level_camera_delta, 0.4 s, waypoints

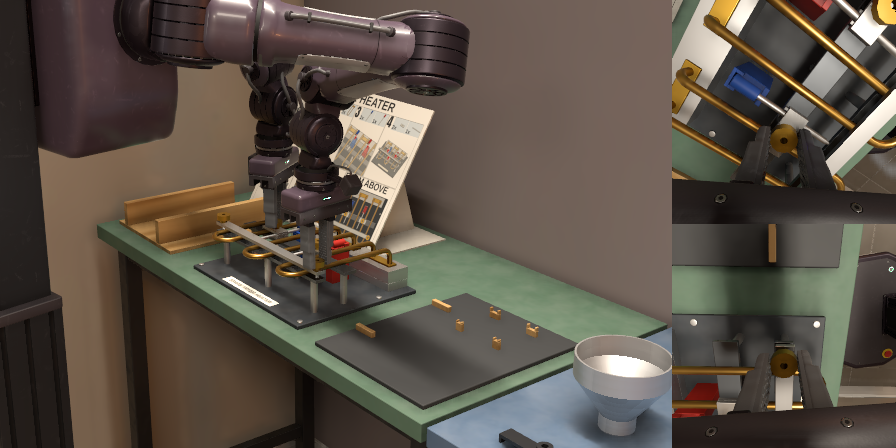R -28 598 1550, 0 100 0, -73 0 -68, 23. L -106 599 1752, 0 100 0, -38 0 -93, 24. Base. Camera 702, 0 33 94, 100 0 0

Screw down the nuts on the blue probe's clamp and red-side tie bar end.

R500500499500609500477 L500500500499609500476 B500500500
